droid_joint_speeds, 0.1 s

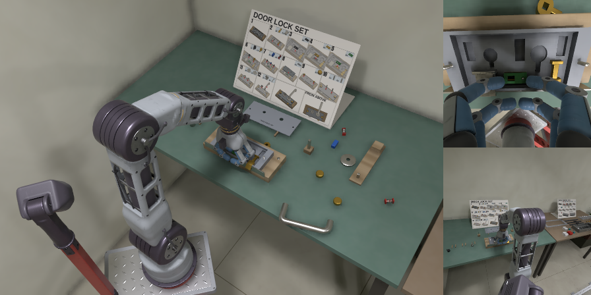R joints 48 -1 128 0 52 89, 560 -266 43, 1 0 -100, -73 -68 0, 32, tips 18 -26 132, 18 22 132, -18 9 127, -18 -9 127. Torso joints 186. Base. Camera -295 -185 1143, 64 -3 -77, -17 -98 -10

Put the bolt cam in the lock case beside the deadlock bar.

[0.00, 0.00, 0.00, 0.00, 0.00, 0.00, 0.68, 0.000, -0.016, -0.005, 0.000, 0.027, -0.005, 0.000, 0.046, 0.007, 0.000, -0.050, 0.007, 0.000, 0.000, 0.000, 0.00]
